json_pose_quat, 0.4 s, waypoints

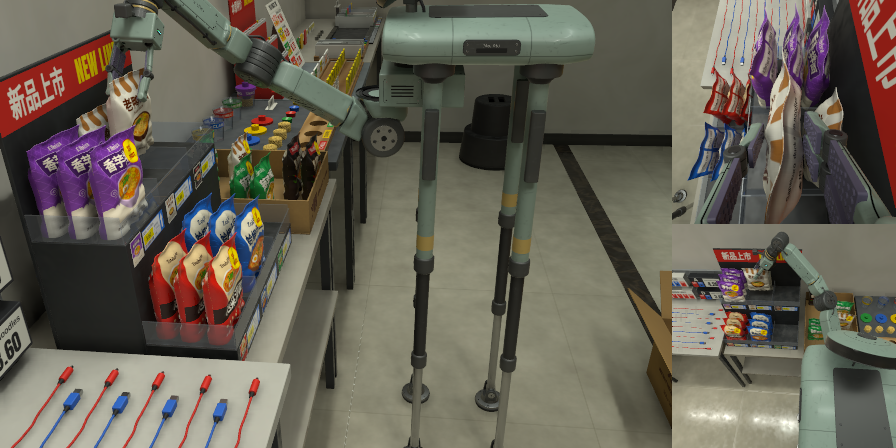R 673 466 1251, 4 59 -80, 100 0 5, 42. Base. Camera 122 1597 1568, 13 -88 -46, -99 -13 -3
{"arm": {"position": [0.673, 0.466, 1.251], "rotation": [0.202, -0.665, -0.678, -0.238], "gripper": 0.042}, "base": [0.000, 0.000, 0.000]}

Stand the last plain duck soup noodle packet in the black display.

{"arm": {"position": [0.683, 0.469, 1.201], "rotation": [0.203, -0.663, -0.681, -0.237], "gripper": 0.039}}
